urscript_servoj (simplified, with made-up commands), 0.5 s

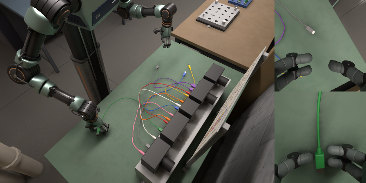R joints -36 30 103 26 -62 -13, 220 -378 0, 5 -1 -100, 93 35 5, 23, tips 0 -20 129, 12 19 130, -12 19 131. L joints -14 15 125 15 -110 -41, 332 280 172, 0 0 -100, -64 77 0, 26, tips 0 22 130, 12 -21 130, -12 -21 130. Torso joints 882. Base. Camera 612 -620 954, -28 50 -82, 89 46 -2
right: servoj([-0.6288, 0.5240, 1.8003, 0.4457, -1.0903, -0.2270])
right: rq_move(209)
right: set_thumb([0.000, -0.020, 0.129])
right: set_index([0.012, 0.019, 0.130])
right: set_middle([-0.012, 0.019, 0.131])
left: servoj([-0.2359, 0.2613, 2.1831, 0.2689, -1.9230, -0.7151])
left: rq_move(202)
left: set_thumb([0.000, 0.022, 0.130])
left: set_index([0.012, -0.021, 0.130])
left: set_middle([-0.012, -0.021, 0.130])
set_torso([0.882])
set_base([0.000, 0.000, 0.0000])

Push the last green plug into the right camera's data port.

right: servoj([-0.6251, 0.5180, 1.7910, 0.4423, -1.0862, -0.2322])
right: rq_move(227)
right: set_thumb([0.000, -0.016, 0.129])
right: set_index([0.012, 0.014, 0.130])
right: set_middle([-0.012, 0.014, 0.131])
left: servoj([-0.2354, 0.2600, 2.1828, 0.2673, -1.9236, -0.7160])
left: set_thumb([0.000, 0.021, 0.130])
left: set_middle([-0.012, -0.022, 0.130])
set_base([0.000, 0.000, -0.0001])
